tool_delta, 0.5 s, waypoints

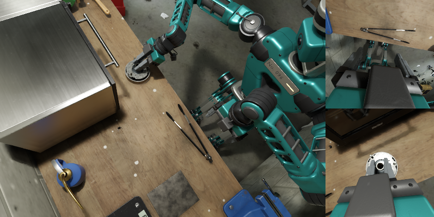R -2 702 452, -65 73 -21, -30 0 95, 24. L 282 579 159, 0 100 0, -55 0 84, 94. Camera 776, 14 93 34, 99 -15 0

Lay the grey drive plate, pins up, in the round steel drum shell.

R492499507500500500476 L500500500
